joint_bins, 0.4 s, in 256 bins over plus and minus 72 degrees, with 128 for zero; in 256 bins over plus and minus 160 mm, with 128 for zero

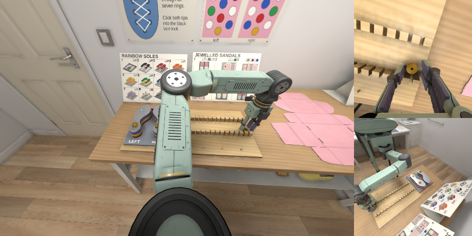R joints -10 108 92 94 72 87 -96, 644 -328 41, 0 0 -100, 22 -97 0, 40. Torso joints 584. Base. Head 3 45. Camera 237 4 496, 71 4 -71, 5 -100 0

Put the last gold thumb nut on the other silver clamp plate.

128 127 129 129 129 127 127 85 128 128 128 128 128 128
